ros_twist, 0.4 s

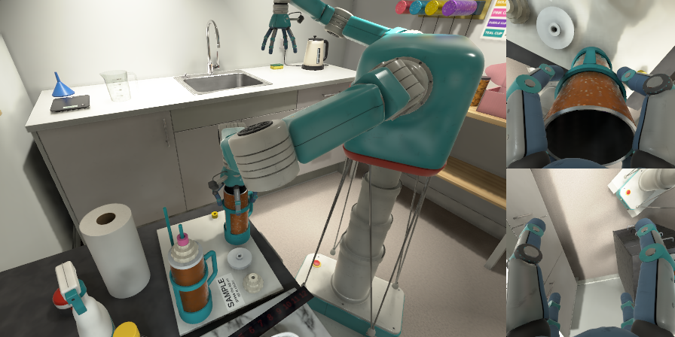R 511 -198 502, 0 0 -100, 0 100 0, 126, tips 0 -73 123, 72 0 123, 0 72 123, -72 0 123. L 365 364 154, -2 0 -100, 78 62 -1, 83, tips 0 49 122, 50 0 123, 0 -48 123, -47 0 122. Base. Camera 3 889 662, 43 -74 -53, -87 -50 0

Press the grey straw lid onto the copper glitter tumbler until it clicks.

right_twist: {linear: {x: 0.000, y: 0.000, z: 0.000}, angular: {x: 0.00, y: 0.00, z: 0.00}}
right_gripper: {position: 0.126}
right_thumb: {thumb_x: 0.000, thumb_y: 0.000, thumb_z: 0.000}
right_index: {index_x: 0.000, index_y: 0.000, index_z: 0.000}
right_middle: {middle_x: 0.000, middle_y: 0.000, middle_z: 0.000}
right_ring: {ring_x: 0.000, ring_y: 0.000, ring_z: 0.000}
left_twist: {linear: {x: -0.010, y: 0.015, z: 0.148}, angular: {x: 0.00, y: 0.00, z: -0.35}}
left_gripper: {position: 0.096}
left_thumb: {thumb_x: 0.000, thumb_y: 0.011, thumb_z: 0.003}
left_index: {index_x: 0.006, index_y: 0.000, index_z: 0.000}
left_middle: {middle_x: 0.000, middle_y: -0.011, middle_z: 0.000}
left_ring: {ring_x: -0.018, ring_y: 0.000, ring_z: 0.003}
cmd_vel: {linear: {x: 0.000, y: 0.000}, angular: {z: 0.000}}
